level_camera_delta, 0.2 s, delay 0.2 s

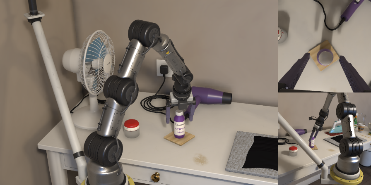R 116 892 1579, -4 94 34, 99 0 12, 80. Camera 981, -2 44 90, 100 5 0

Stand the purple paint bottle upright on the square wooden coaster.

R503423473500500500500
